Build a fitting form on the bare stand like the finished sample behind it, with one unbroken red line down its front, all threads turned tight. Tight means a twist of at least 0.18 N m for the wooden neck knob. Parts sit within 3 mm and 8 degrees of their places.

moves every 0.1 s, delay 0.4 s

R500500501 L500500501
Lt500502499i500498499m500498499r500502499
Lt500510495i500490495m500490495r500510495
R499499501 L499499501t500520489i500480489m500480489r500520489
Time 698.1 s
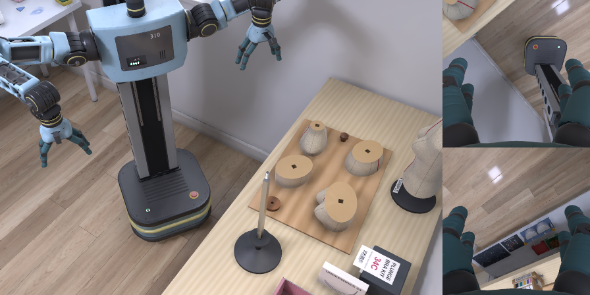C548 R382734463500600500592500538112t519434631i519566631m481566631r481434631e323679513 L530705541500600500408500462112t519566631i519434631m481434631r481566631e546679610

Lt500524484i500475484m500475484r500525484
Lt500519486i500479485m500479485r500521485
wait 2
Li500498498m500498498r500502498
hold
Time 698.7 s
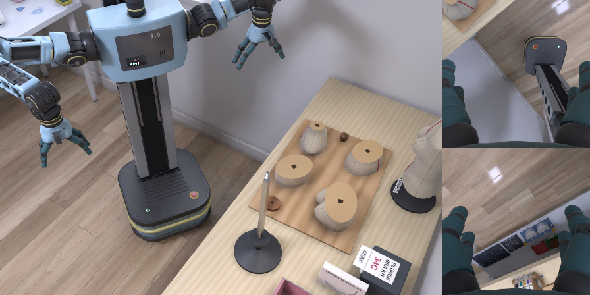C548 R382734463500600500592500538112t519434631i519566631m481566631r481434631e323679513 L530705541500600500408500462112t519584622i519418623m481418623r481582623e546679610

B503499501
B509498505
L500500500 B518495511
B528493517
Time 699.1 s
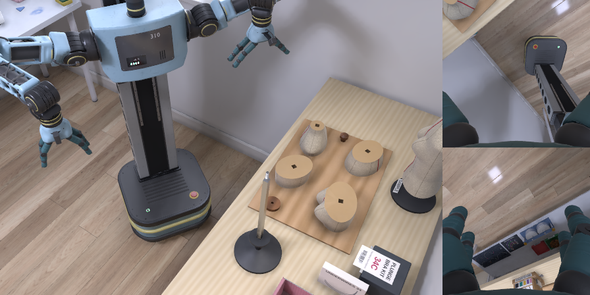C548 R381734463500600500592500538112t519434631i519566631m481566631r481434631e323679513 L530705541500600500408500462112t519593614i519406613m481406613r481594613e546679610

B537490522
B544489526
B549487530
B554486532
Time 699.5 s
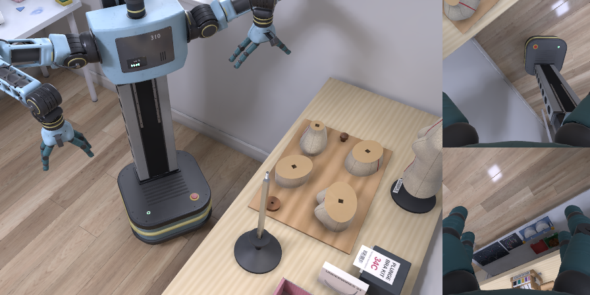C548 R384734460500600500592500540112t519434631i519566631m481566631r481434631e325679507 L531705540500600499408500460112t519593614i519406613m481406613r481594613e547679608

B558486534
B560486535
B560485536
B559485536
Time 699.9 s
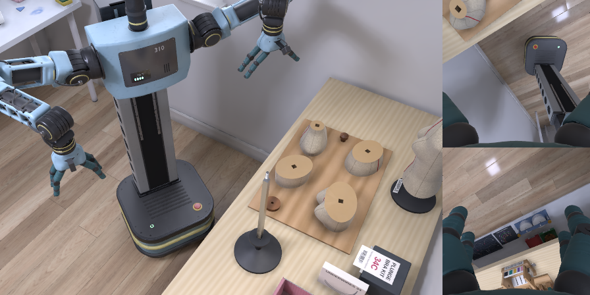C548 R399734435500600500588500548112t519434631i519566631m481566631r481434631e334679482 L538705528500600500412500453112t519593614i519406613m481406613r481594613e548679600

B556486534
B552487531
B546489527
B540490523
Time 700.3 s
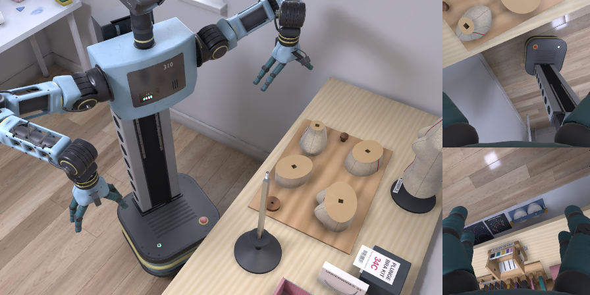C548 R420734407500600500583500557112t519434631i519566631m481566631r481434631e350679448 L549705514500600500417500444112t519593614i519406613m481406613r481594613e550679587

B532492519
B523494514
B513496508
hold
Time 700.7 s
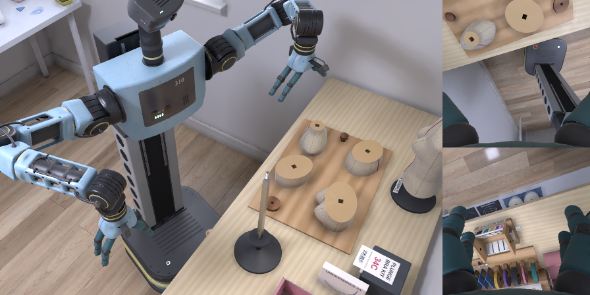C548 R437734388500600500578500563112t519434631i519566631m481566631r481434631e367679420 L558705505500600500422500437112t519593614i519406613m481406613r481594613e554679577

hold
hold
hold
hold
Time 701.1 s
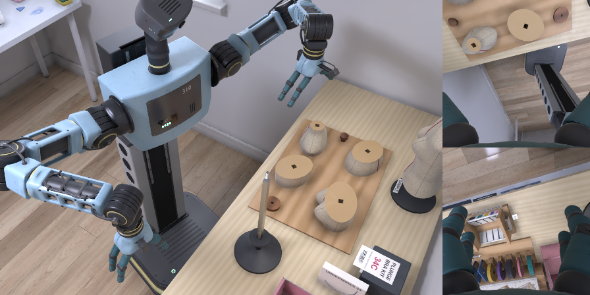C548 R448734378500600500575500566112t519434631i519566631m481566631r481434631e376679407 L563705500500600500425500434112t519593614i519406613m481406613r481594613e556679572

hold
hold
hold
hold
